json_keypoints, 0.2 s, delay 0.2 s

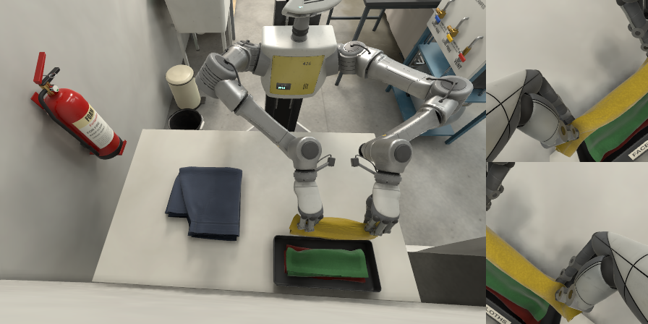R 802 -2 207, 34 0 -94, 94 10 34, 3, tips 16 34 135, 24 53 135, 7 55 136, -11 52 131. L 804 177 207, 34 0 -94, -93 14 -34, 6, tips 16 -34 136, 18 -55 136, 6 -57 136, -12 -52 132. Base. Camera 984 -165 919, -48 -6 -87, -5 100 -4
{"right": {"points": [761.4, -2.4, 319.7, 791.3, -3.7, 202.9, 813.2, -1.3, 210.8], "thumb": [15.8, 34.4, 134.6], "index": [24.1, 53.3, 135.4], "middle": [7.3, 54.8, 135.7], "ring": [-11.2, 52.3, 131.5]}, "left": {"points": [763.0, 177.3, 319.8, 791.7, 178.7, 202.6, 815.6, 175.0, 211.2], "thumb": [15.7, -34.1, 135.5], "index": [18.4, -55.1, 135.5], "middle": [6.5, -56.9, 135.9], "ring": [-11.6, -52.2, 131.5]}, "base": [0.0, 0.0, 0.000]}

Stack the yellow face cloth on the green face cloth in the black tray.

{"right": {"points": [807.0, -4.7, 308.9, 839.6, -5.7, 192.9, 858.2, -3.6, 199.9], "thumb": [18.8, 61.3, 125.7], "index": [20.9, 37.8, 129.2], "middle": [6.2, 47.1, 131.6], "ring": [-11.1, 52.0, 131.0]}, "left": {"points": [808.0, 176.1, 308.9, 841.5, 176.8, 193.2, 860.0, 174.0, 200.2], "thumb": [19.7, -63.0, 125.5], "index": [20.8, -39.1, 129.1], "middle": [5.6, -48.8, 132.1], "ring": [-11.5, -51.2, 131.0]}}
